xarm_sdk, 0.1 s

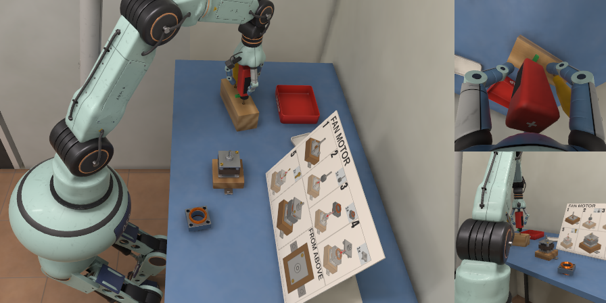R 344 372 156, -1 0 -100, -41 91 0, 62, tips 0 -39 147, 33 20 147, -34 20 147. Base. Camera 356 -683 998, -3 67 -74, 99 12 7
arm.set_servo_cartesian([344.0, 371.8, 156.0, 179.9, -0.5, -155.5])
arm.set_gripper_position(370)
arm.move_thumb(0.0, -39.0, 147.0)
arm.move_index(33.3, 19.6, 146.8)
arm.move_middle(-33.9, 19.5, 146.7)
base.move(0.0, 0.0, 0.0)

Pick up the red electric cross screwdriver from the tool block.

arm.set_servo_cartesian([344.0, 371.7, 154.5, 179.8, -0.3, -155.5])
arm.set_gripper_position(372)
arm.move_index(33.4, 19.9, 146.9)
arm.move_middle(-34.2, 19.7, 146.8)
